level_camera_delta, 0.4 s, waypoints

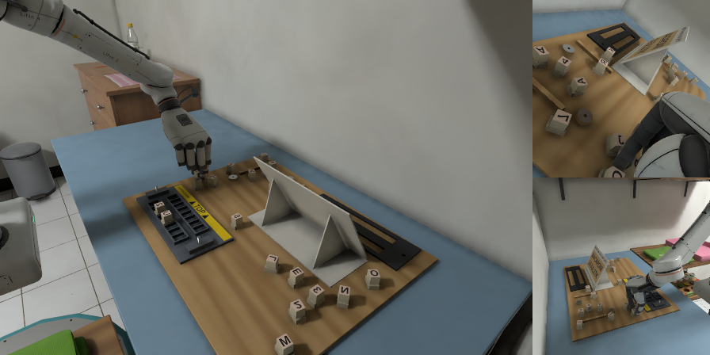R -205 465 855, 0 100 0, 70 0 -71, 5, tips 21 45 176, 23 81 178, 9 62 104, -14 57 92, -30 56 83. Base. Camera 511, 0 49 87, 100 0 0

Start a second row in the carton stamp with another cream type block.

R503457470500503500495t501514496i502489496m500500493r500500493l501501495
